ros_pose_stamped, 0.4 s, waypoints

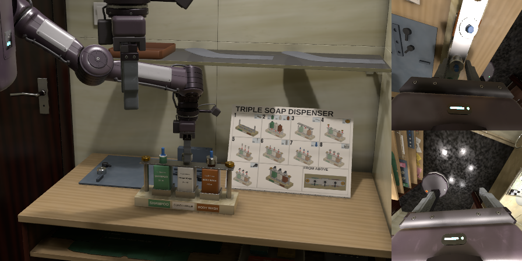R 390 -470 538, 0 0 -100, 0 -100 0, 110. L 593 303 165, -1 0 -100, -16 -99 1, 42. Base. Camera 359 -1327 721, 15 95 -28, 99 -16 1
right_pose: {position: {x: 0.3899, y: -0.4703, z: 0.5377}, orientation: {x: -1.000, y: -0.001, z: 0.002, w: 0.001}}
right_gripper: {position: 0.1100}
left_pose: {position: {x: 0.5933, y: 0.3035, z: 0.1649}, orientation: {x: 0.997, y: -0.081, z: -0.006, w: 0.003}}
left_gripper: {position: 0.0415}
base: {forward: 0.0000, left: 0.0000, turn_left: 0.000}

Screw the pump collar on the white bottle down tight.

right_pose: {position: {x: 0.3898, y: -0.4703, z: 0.5377}, orientation: {x: -1.000, y: -0.001, z: 0.002, w: 0.001}}
left_pose: {position: {x: 0.5939, y: 0.3031, z: 0.1655}, orientation: {x: 0.997, y: -0.077, z: -0.006, w: 0.002}}
left_gripper: {position: 0.0276}
base: {forward: -0.0001, left: 0.0000, turn_left: 0.000}
